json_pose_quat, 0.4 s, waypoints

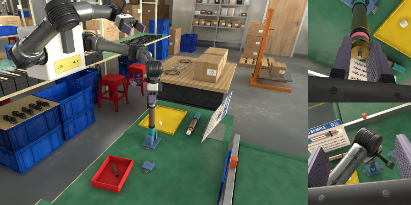R 518 37 1361, 89 -17 -42, -19 -98 0, 94. L 630 5 1018, 0 0 -100, -38 93 0, 24. Base. Camera 1030 -935 1496, -34 83 -44, 92 40 3
{"right": {"position": [0.518, 0.037, 1.361], "rotation": [0.050, 0.840, -0.078, 0.535], "gripper": 0.094}, "left": {"position": [0.630, 0.005, 1.018], "rotation": [0.002, 0.192, -0.981, 0.001], "gripper": 0.024}, "base": [0.000, 0.000, 0.000]}

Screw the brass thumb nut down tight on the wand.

{"right": {"rotation": [0.050, 0.839, -0.079, 0.536]}, "left": {"position": [0.632, 0.005, 1.018], "rotation": [-0.001, -0.292, -0.956, 0.002], "gripper": 0.014}}
